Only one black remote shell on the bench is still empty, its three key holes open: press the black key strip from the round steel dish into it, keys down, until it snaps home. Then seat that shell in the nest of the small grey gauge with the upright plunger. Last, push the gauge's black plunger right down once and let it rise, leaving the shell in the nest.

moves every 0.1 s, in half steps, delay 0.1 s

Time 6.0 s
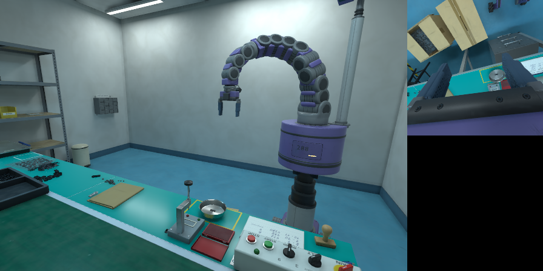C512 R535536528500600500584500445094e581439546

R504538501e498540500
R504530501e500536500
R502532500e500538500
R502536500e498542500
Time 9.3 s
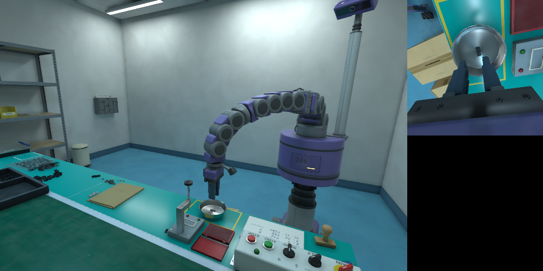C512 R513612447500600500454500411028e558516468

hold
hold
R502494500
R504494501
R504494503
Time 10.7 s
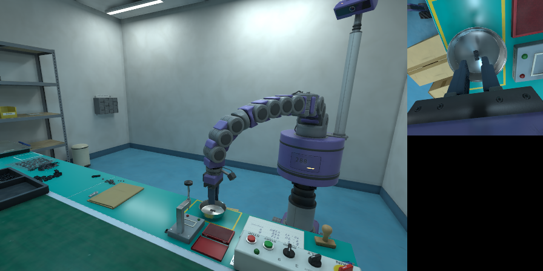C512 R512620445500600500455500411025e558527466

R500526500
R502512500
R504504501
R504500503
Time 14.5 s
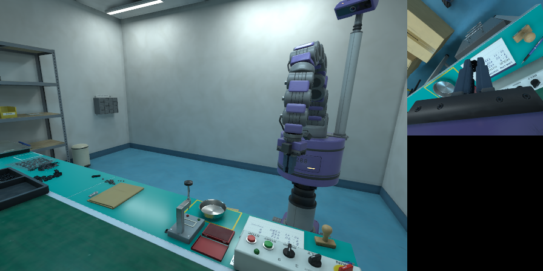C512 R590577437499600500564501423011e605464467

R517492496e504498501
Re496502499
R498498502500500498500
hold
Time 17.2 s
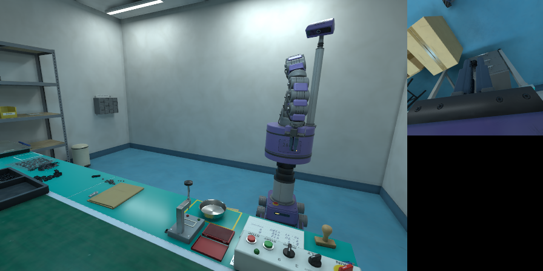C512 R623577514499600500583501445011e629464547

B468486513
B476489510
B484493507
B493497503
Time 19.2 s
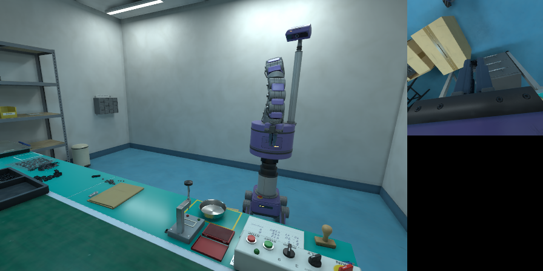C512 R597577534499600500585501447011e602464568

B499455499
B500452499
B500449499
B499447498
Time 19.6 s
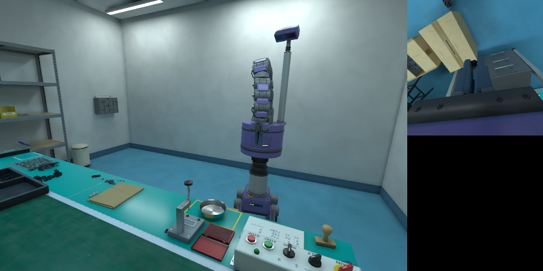C512 R577577540499600500585501447011e581464574

B499444498
B499442499
B500440499
B499438498
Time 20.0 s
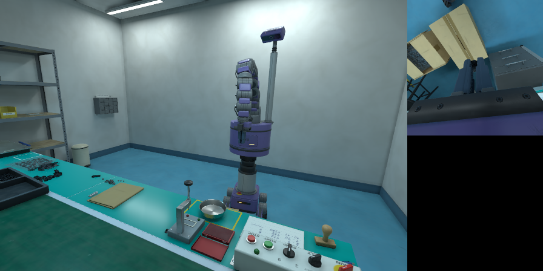C512 R552577549499600500584501446011e557464582

B499436498
B499434499
B499432499
B499431498
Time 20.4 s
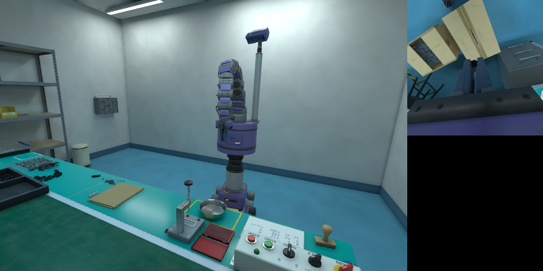C512 R524577558499600500584501446011e529464591

B500430498
B500428498
B499427498
B499427498
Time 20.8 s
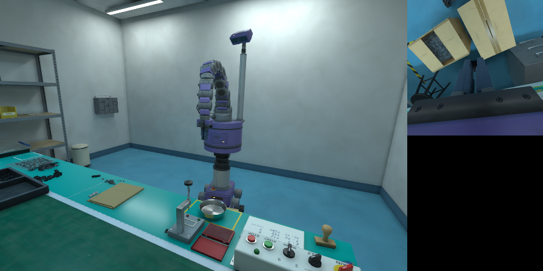C512 R493577568499600500584501445011e498464601

B499426499
B499425499
B499424498
B499424498
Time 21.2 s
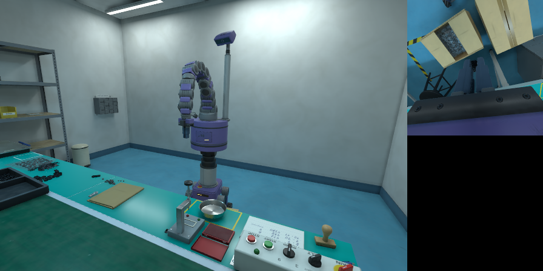C512 R462577579499600500584501445011e467464612

B499424498
B499424498
B499425498
B499426498
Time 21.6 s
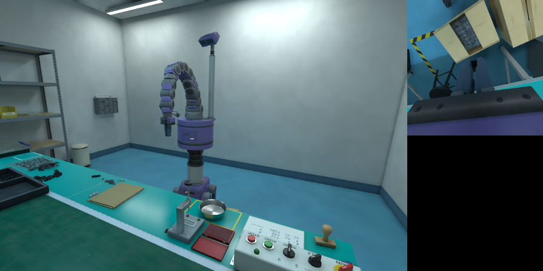C512 R429577590499600500583501445011e435464623

B499426498
B499426498
B499427499
B499428499
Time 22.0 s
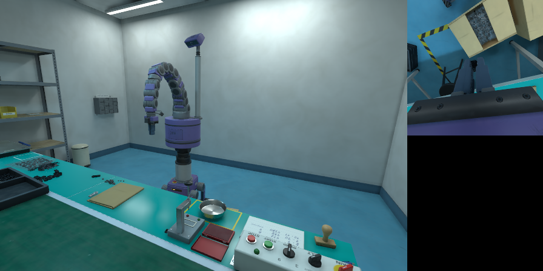C512 R398577601499600500583501444011e404464634

B499430498
B499431498
B499433498
B500435499
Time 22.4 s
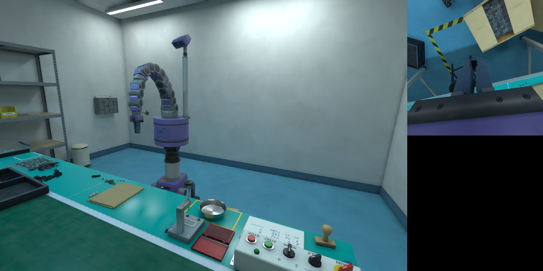C512 R368577612499600500583501444011e375464645

B500436499
B499438498
B499440498
B499443499
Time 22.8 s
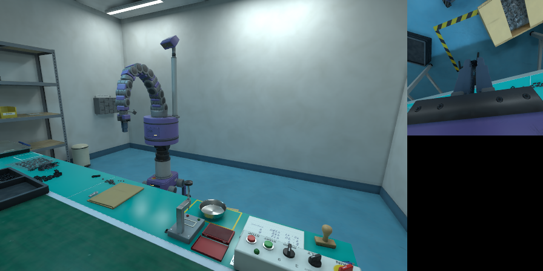C512 R342577622500600500582501443011e348464654

B499445499
B499447499
B500450499
B500453499
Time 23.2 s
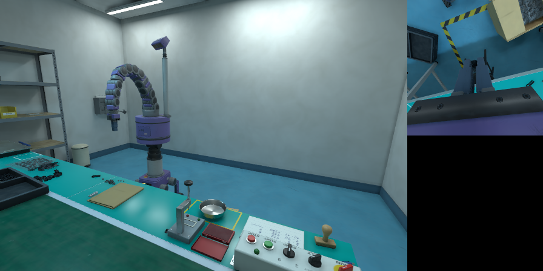C512 R319577630500600500582500443011e326464663

B500455498
B499458499
B499461499
B499464499
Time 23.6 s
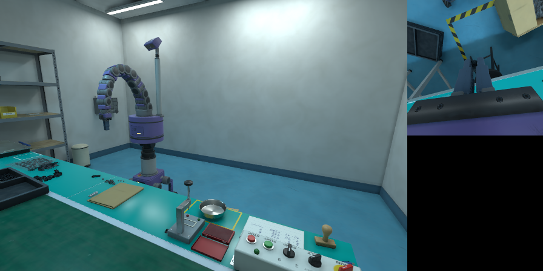C512 R301577637500600500582500443011e308464669

B500467499
B500471499
B500474499
B500477500
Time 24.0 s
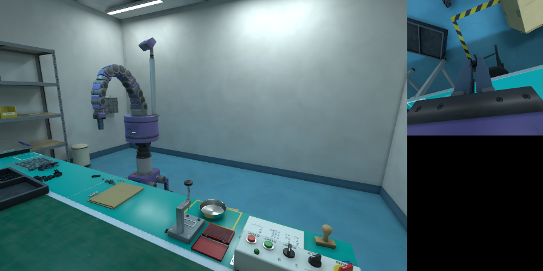C512 R288577641500600500582500442011e295464674

B500481500
B500484500
B500488500
B500491500
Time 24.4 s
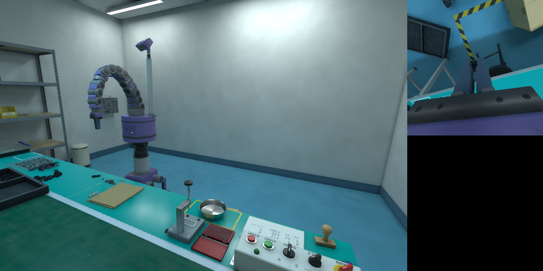C512 R281577644500600500582500443011e289464676

B500494499
hold
hold
hold
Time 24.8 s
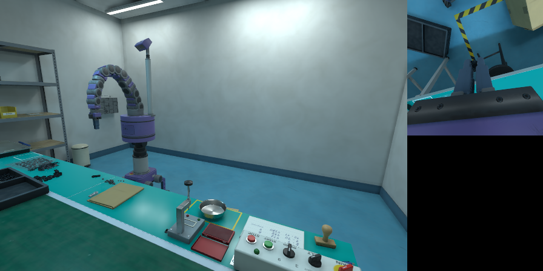C512 R280577644500600500582500442011e287464677

hold
hold
hold
B503500501
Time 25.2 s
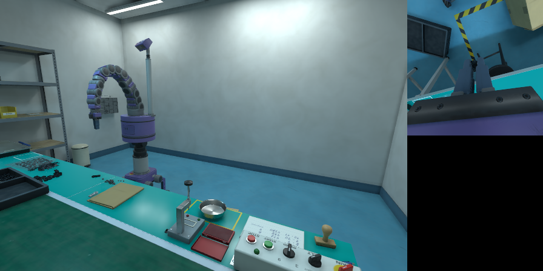C512 R280577644499600500582501442011e287464677

B511501502
B522502504
B534503507
B544504509
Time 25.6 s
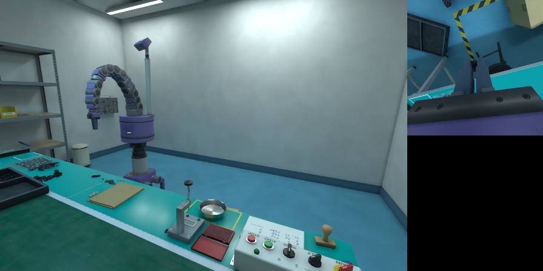C512 R279577635500600500582500443011e286464668

B553504510
B559505511
B562505512
B564505513
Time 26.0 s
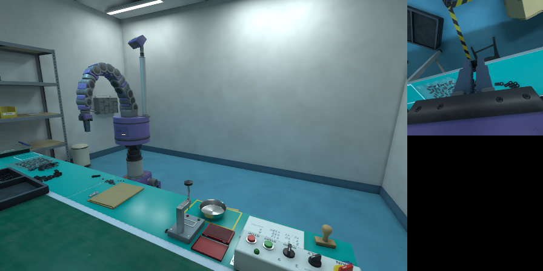C512 R277577609500600500584501446011e282464642

B564505513
B561505512
B555505511
B548504509
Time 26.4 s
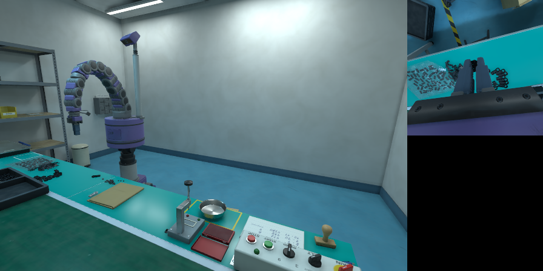C512 R276577581499600500586501449011e280464615

B539503508
B528502506
B517502503
hold
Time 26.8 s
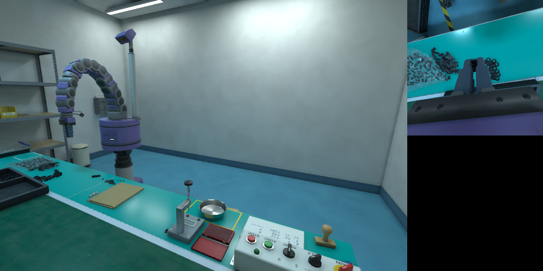C512 R276577568499600501587501451011e279464602

hold
hold
hold
hold
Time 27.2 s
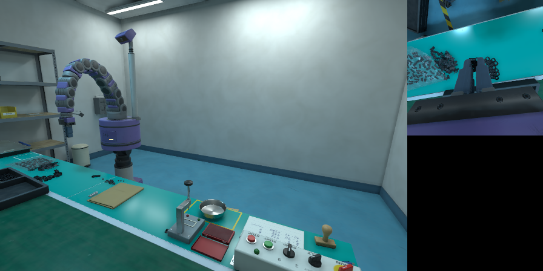C512 R276577568499600500587501451011e279464601

hold
R519508491500478500500
R540522477500452500500
R559532468500432500500
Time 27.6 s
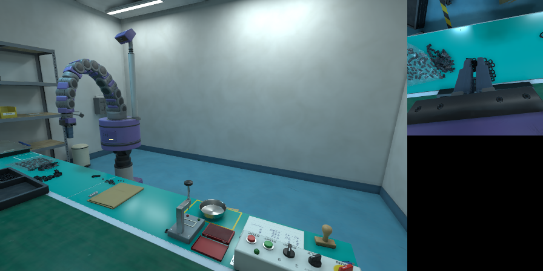C512 R280579565499600501594501467011e282466598

R572538462500418498500
R578544458498412498500
R578548458498412500500
R577548458498412500500
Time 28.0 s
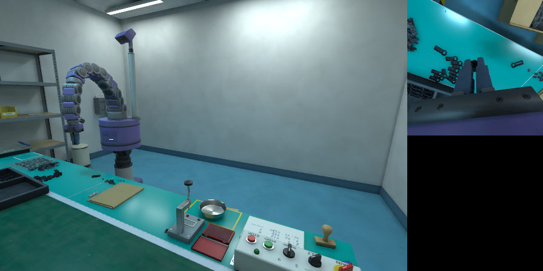C512 R296590556499600501595500530011e292476589

R577550458498412498500
R576556460500412498500
R575558458498412500500
R574562462498412500500
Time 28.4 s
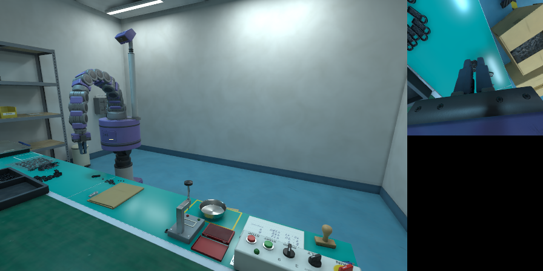C512 R313602546500600501555499583011e306490580

R574562460498412500500
R572566460498412498500
R570566459498416498500
R562558462496426499500
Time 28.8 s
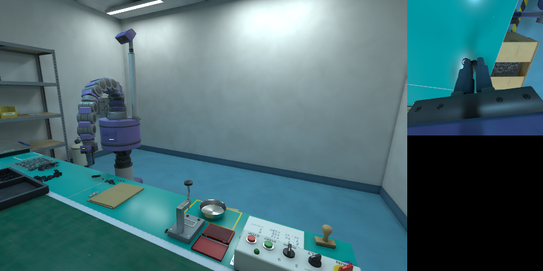C512 R329617536500600501493499600011e325506573

R552550473498438500500
R530536486498464498500
R508524497
R498510502
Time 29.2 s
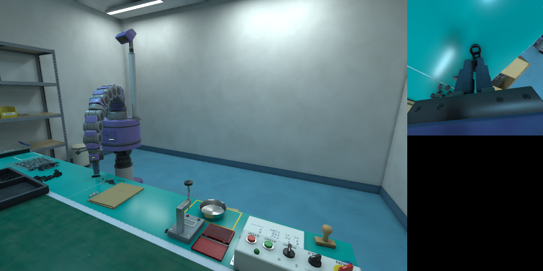C512 R336626532500600500464499593011e332516570

R498506502
hold
R498498502
hold
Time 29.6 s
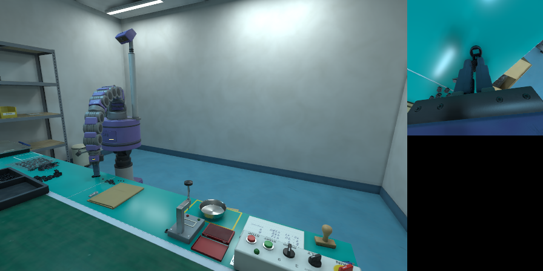C512 R336628532500600500464500593011e332517570

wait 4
R498496502
hold
hold
R497500508
R496502512
R497504508
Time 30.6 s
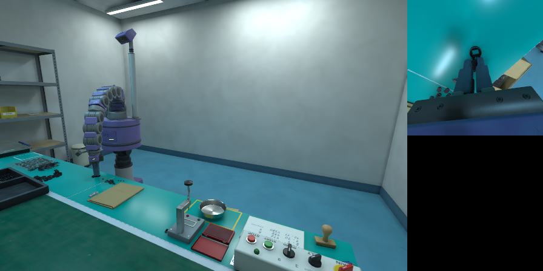C512 R336628533500600500464500593011e332517570

R497504504
hold
hold
R500496502500500500506
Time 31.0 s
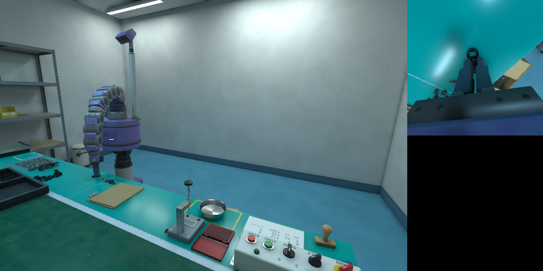C512 R336629533500600500464500593011e332518570

hold
hold
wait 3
R497496504
R495494507
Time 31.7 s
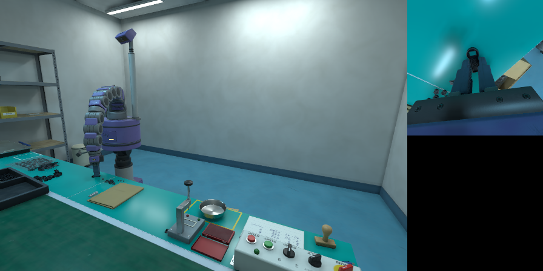C512 R336629533500600500464500593017e332518570

R492492515
R491494519
R494498515
R497500508
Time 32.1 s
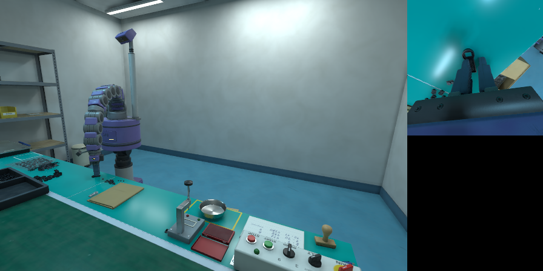C512 R334629536500600500464500593017e330516571

R500502502
R500502500
R500504500
R498504502
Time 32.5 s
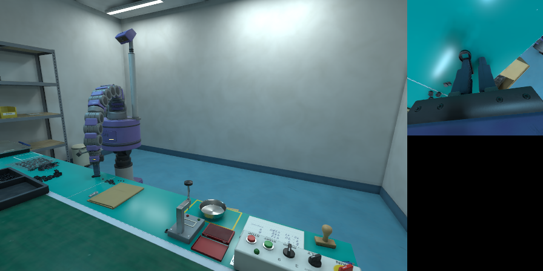C512 R334630536500600500464500593017e330517571

R497504504
R497506504
hold
R498506502
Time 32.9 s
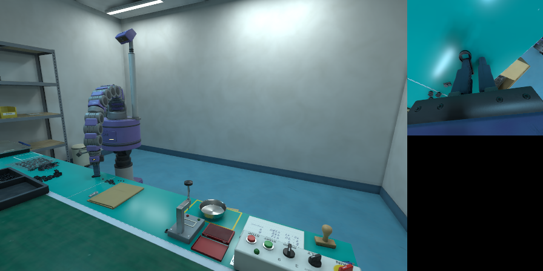C512 R334630536500600500464501593016e330517571

hold
hold
R497496504
R497486504
R500478502
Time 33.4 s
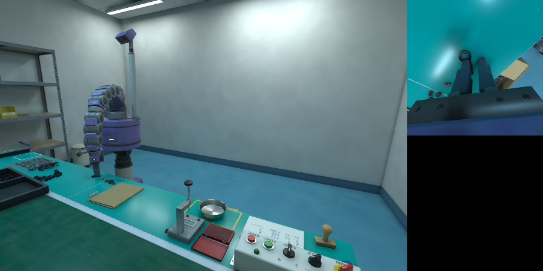C512 R334629536500600500464500593017e330516571

R500474502497500504515
R498474500491498521500
R500476498485498538500
R505480497481498552500
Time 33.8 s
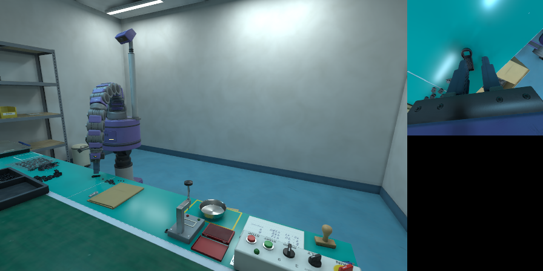C512 R334624536485599494464500593032e337511573

R501484494477500561500
R501494490473500567500
R503504490473498567500
R505508495478498554500e602596536
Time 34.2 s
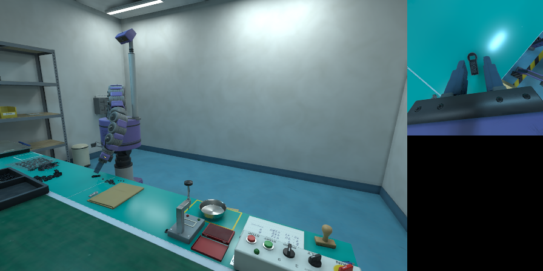C512 R336623534442579477463500593032e364523579

R502508498485500536500e569584528
R500502500491500521500e536550515
hold
R496496501498500502500
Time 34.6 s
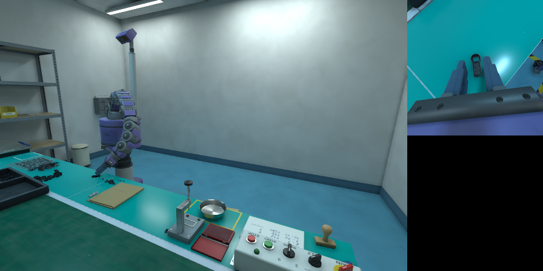C512 R336625533430566472463500593032e372533583

hold
hold
R499502504500502500495
R499506504
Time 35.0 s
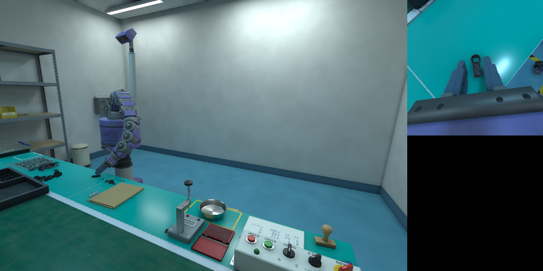C512 R336625533430565472463500593032e373533583

R498506502502502500500
R497506504
R497504504500500500500
R497502504
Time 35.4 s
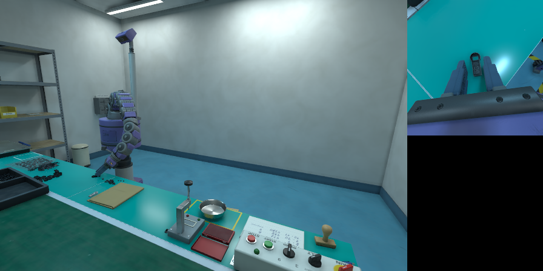C512 R336627533429566473464499593027e373535583

hold
hold
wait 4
R497498504500500500494
hold
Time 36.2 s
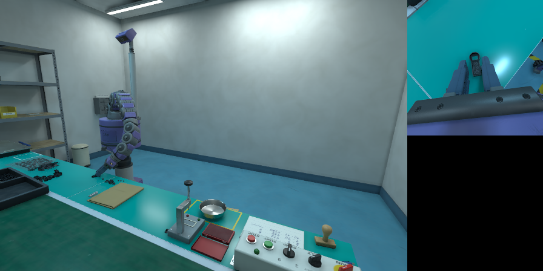C512 R336627534429566473464499593024e373536583

hold
R500496502500500500494
hold
R498496502498500500494
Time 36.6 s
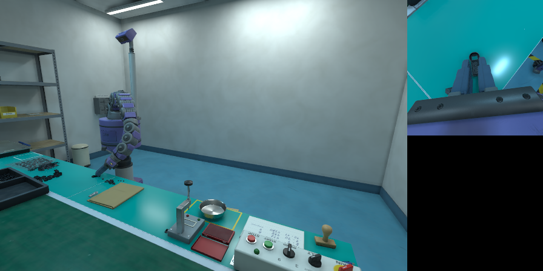C512 R336627534429566473464499593016e373536583

R498496502
R500496502500500500494
hold
hold
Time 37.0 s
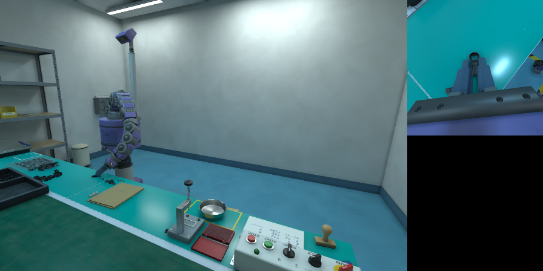C512 R336627534429565473464500593015e373536583

hold
R498466502
R492436503
R463424503500504498500
R429428504500508500500
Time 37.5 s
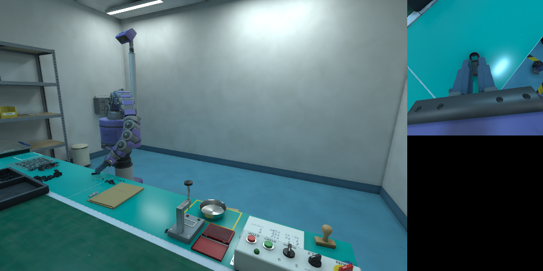C512 R335619534430566473464500593015e370525582

R402442507500510500500
R392452507500510500500
R388462509500512500500
R386464508500512500500
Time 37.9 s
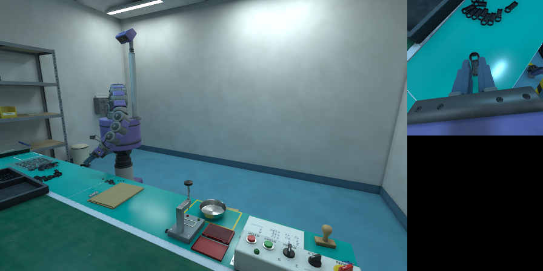C512 R313607535428566478471500596015e353512578

R384468510500512500500
R384468508500512500500
R385472510500512502500
R385478510500512502500
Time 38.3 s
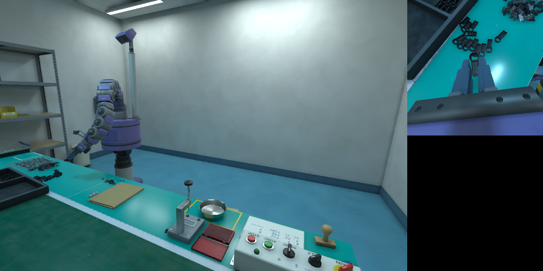C512 R288601537427566485480500598015e333506575

R384480508500512500500
R384482508500510500500
R384484508498510500500
R388486509498512500500
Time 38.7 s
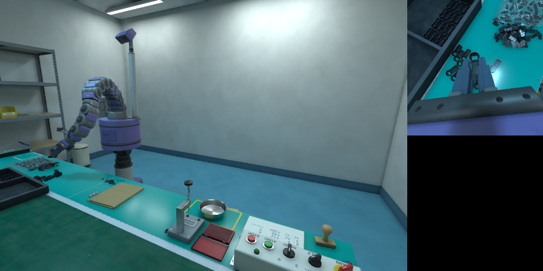C512 R262598539425566491488499599015e312503573

R410488508500510500500
R439492506500506500500
R471494504
Re487506508
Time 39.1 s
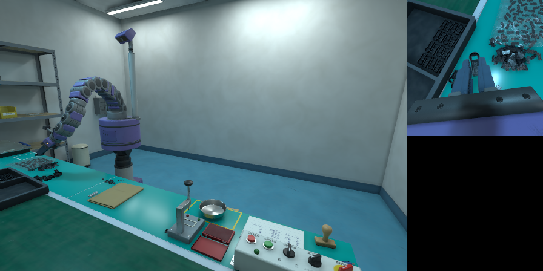C512 R244596540425566496495500600015e301503572

Re493506507
R500498502
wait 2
R497498504
hold
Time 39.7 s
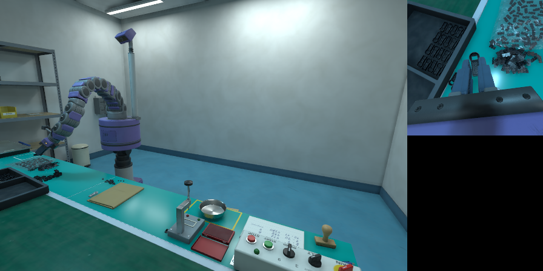C512 R244596540425566496494500600015e301503572

hold
hold
Re497504504 B496500500
B486500500
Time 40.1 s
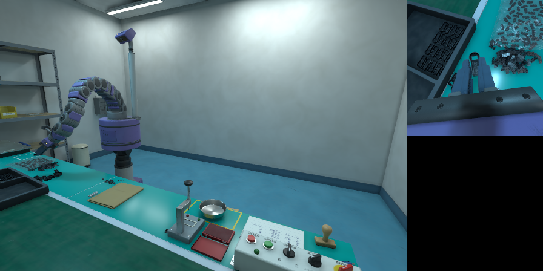C512 R244596540425566496494499600015e301503573

B471501500
B458501501
B448501501
B443502501
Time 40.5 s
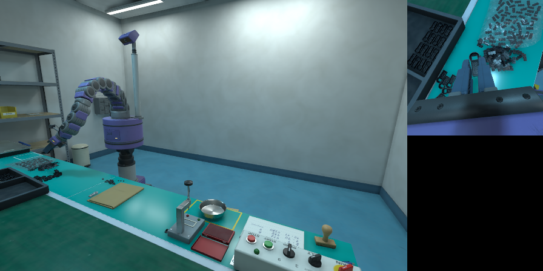C512 R249596557425566496494499600015e305503590

B443502501
B447501501
B455501500
R498498502 B468501500
